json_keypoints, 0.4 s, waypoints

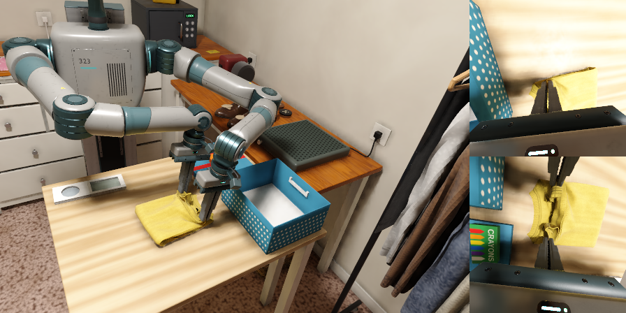R 498 200 45, 10 -19 -98, 20 -96 20, 2. L 640 232 46, -2 -21 -98, 21 -96 20, 5. Base. Camera 1313 -32 765, -74 37 -56, 37 92 12
{"right": {"points": [485.2, 222.3, 162.6, 495.4, 210.7, 43.1, 499.9, 189.4, 47.6]}, "left": {"points": [641.9, 257.1, 163.6, 642.7, 220.5, 48.7, 637.5, 244.1, 43.8]}, "base": [0.0, 0.0, 0.000]}

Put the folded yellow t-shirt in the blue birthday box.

{"right": {"points": [485.0, 223.7, 153.8, 495.6, 210.5, 34.6, 499.7, 191.4, 38.8]}, "left": {"points": [640.7, 259.1, 154.5, 641.8, 220.6, 40.1, 636.2, 245.7, 34.6]}}
